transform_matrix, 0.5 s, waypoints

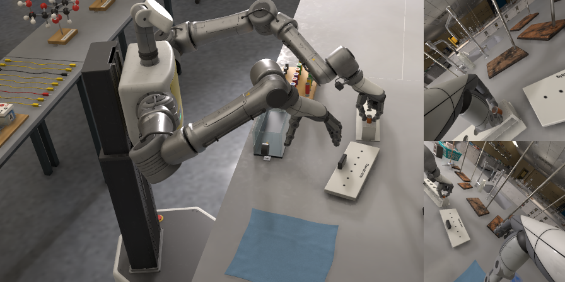R 521 -499 303, 0 0 -100, 100 0 0, 104, tips 9 -10 133, 25 112 135, 7 113 135, -11 113 131. L 783 -130 80, 0 0 -100, -95 30 0, 7, tips 16 -34 134, 17 -65 135, 7 -49 68, -12 -47 60. Base. Camera 331 -1611 1184, -5 79 -61, 100 -1 -9
right matrix: -0.001 1.000 -0.003 0.521 1.000 0.001 0.000 -0.499 0.000 -0.003 -1.000 0.303; gripper: 0.104; thumb: 0.009 -0.010 0.133; index: 0.025 0.112 0.135; middle: 0.007 0.113 0.135; ring: -0.011 0.113 0.131
left matrix: -0.299 -0.954 -0.001 0.783 -0.954 0.299 -0.001 -0.130 0.001 0.001 -1.000 0.080; gripper: 0.007; thumb: 0.016 -0.034 0.134; index: 0.017 -0.065 0.135; middle: 0.007 -0.049 0.068; ring: -0.012 -0.047 0.060
base: 0.000 0.000 0.000

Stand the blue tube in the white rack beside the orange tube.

right matrix: 0.000 1.000 -0.005 0.521 1.000 0.000 0.004 -0.498 0.004 -0.005 -1.000 0.303
left matrix: -0.291 -0.957 0.000 0.774 -0.957 0.291 -0.002 -0.107 0.002 -0.001 -1.000 0.151; gripper: 0.016; thumb: 0.015 -0.028 0.135; index: 0.016 -0.073 0.135; middle: 0.007 -0.047 0.078; ring: -0.010 -0.044 0.070
base: 0.000 0.000 0.001
